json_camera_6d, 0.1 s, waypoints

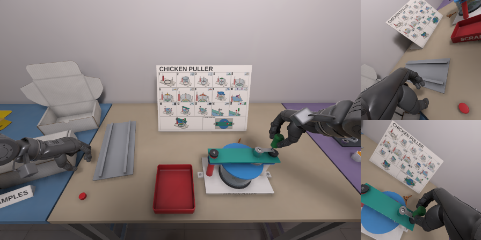R 288 58 450, -6 71 70, 0 -70 71, 15, tips 15 32 124, 23 62 125, 7 63 125, -10 43 56, -22 41 51. L -354 152 541, 3 72 69, -57 58 -58, 31, tips 15 -24 124, 23 -70 125, 6 -70 125, -10 -40 66, -22 -39 60. Base. Camera 546, 0 -75 -66
{"right": {"position": [0.288, 0.058, 0.450], "rotation": [-0.998, -0.042, -0.041, 0.000, -0.700, 0.714], "gripper": 0.015, "thumb": [0.015, 0.032, 0.124], "index": [0.023, 0.062, 0.125], "middle": [0.007, 0.063, 0.125], "ring": [-0.010, 0.043, 0.056], "little": [-0.022, 0.041, 0.051]}, "left": {"position": [-0.354, 0.152, 0.541], "rotation": [0.820, 0.378, -0.429, -0.571, 0.579, -0.582], "gripper": 0.031, "thumb": [0.015, -0.024, 0.124], "index": [0.023, -0.070, 0.125], "middle": [0.006, -0.070, 0.125], "ring": [-0.010, -0.040, 0.066], "little": [-0.022, -0.039, 0.060]}, "base": [0.000, 0.000, 0.000]}

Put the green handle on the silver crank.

{"right": {"position": [0.288, 0.060, 0.453], "rotation": [-0.998, -0.045, -0.044, 0.000, -0.701, 0.713], "gripper": 0.000, "thumb": [0.015, 0.042, 0.121], "index": [0.023, 0.058, 0.124], "middle": [0.007, 0.057, 0.123], "ring": [-0.010, 0.044, 0.056], "little": [-0.021, 0.041, 0.051]}, "left": {"position": [-0.354, 0.152, 0.542], "rotation": [0.820, 0.377, -0.430, -0.571, 0.579, -0.582], "gripper": 0.031, "thumb": [0.015, -0.024, 0.124], "index": [0.023, -0.070, 0.125], "middle": [0.006, -0.070, 0.125], "ring": [-0.010, -0.040, 0.066], "little": [-0.021, -0.039, 0.060]}, "base": [0.000, 0.000, -0.001]}
